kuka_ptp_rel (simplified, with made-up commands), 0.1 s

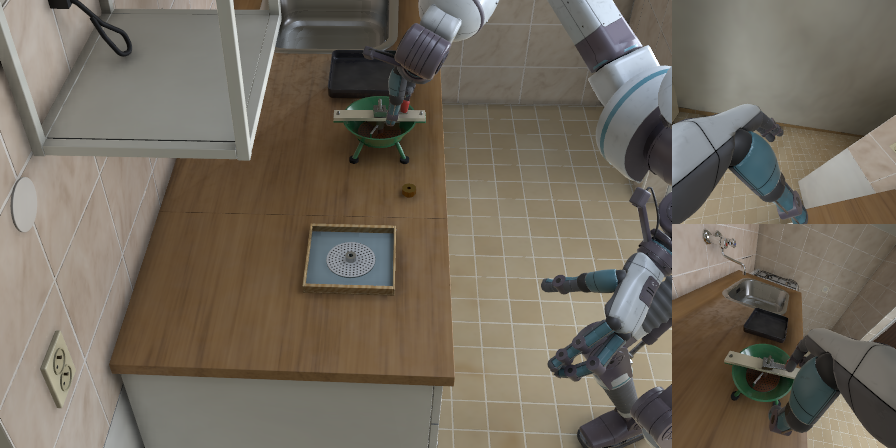R joints 26 128 18 120 -75 107 -14, 546 -488 166, 18 -12 -98, -61 -79 -2, 41, tips 22 15 150, 23 97 144, 8 54 93. L joints 15 123 47 144 -112 75 -10, 622 199 219, 67 -46 -58, -45 -88 17, 119, tips 21 14 152, 30 -130 154, 6 -130 154. Torso joints 275. Base. Camera 1248 832 1216, -28 -67 -68, -91 41 -3

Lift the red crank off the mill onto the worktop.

R: PTP_REL {A1 4.12, A2 -1.57, A3 -4.09, A4 0.95, A5 -4.26, A6 -1.48, A7 -3.51}
R: GRIP(30.9)
R: SET_thumb({thumb_x 0.5, thumb_y 2.8, thumb_z -4.9})
R: SET_index({index_x 0.9, index_y -3.4, index_z -5.5})
L: PTP_REL {A1 -0.05, A2 0.07, A3 0.01, A4 -0.02, A5 -0.02, A6 -0.01, A7 0.04}
